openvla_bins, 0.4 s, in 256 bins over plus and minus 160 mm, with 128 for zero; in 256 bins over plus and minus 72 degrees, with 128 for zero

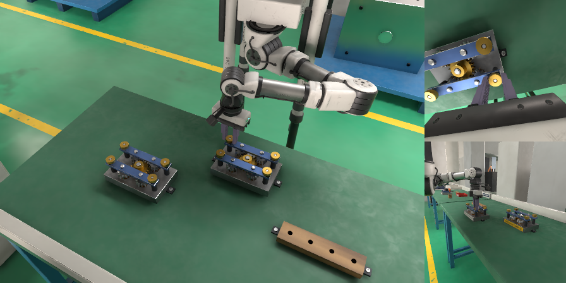R 58 -12 1104, 1 69 73, -86 -37 35, 27. Base. Camera 887, -1 -69 -73

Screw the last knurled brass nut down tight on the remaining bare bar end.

128 128 128 129 176 179 97 128 128 128
